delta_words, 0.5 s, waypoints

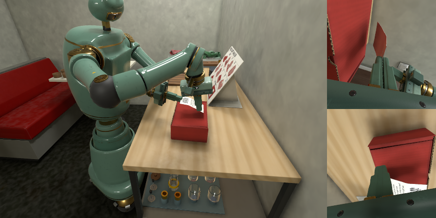R 129 339 598, 19 97 13, -97 17 18, 0. L 60 357 714, 89 14 -44, 15 -99 -2, 0. Base. Camera 1300, -2 50 87, 100 4 0

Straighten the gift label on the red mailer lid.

R right 0 L left 4 down 6 near 19 tipright 2 close 1 B500500500
